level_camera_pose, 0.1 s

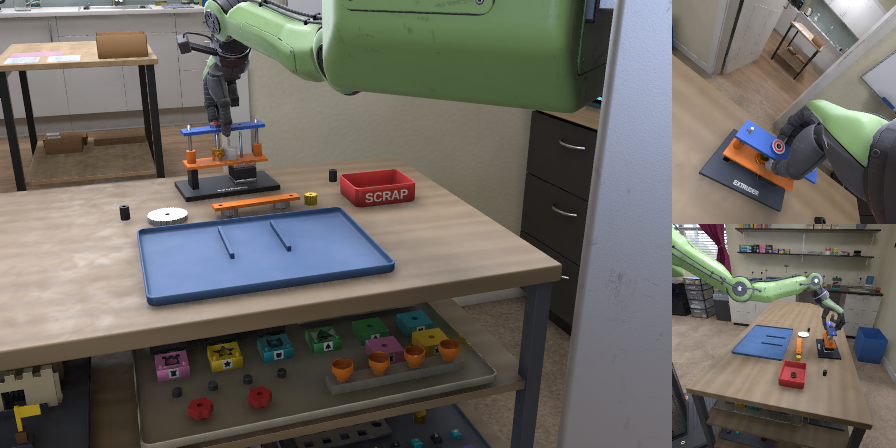R -200 269 1194, 5 100 4, -37 -2 93, 27, tips 15 25 124, 24 66 126, 6 67 125, -10 42 56. Base. Camera 1245, 0 36 93, 100 1 0
R450567549505600504463498593027t500500500i500500500m500500500r500500500 B500500500

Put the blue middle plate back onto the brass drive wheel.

R451567549505600503463499593012t501513497i499492498m499494498
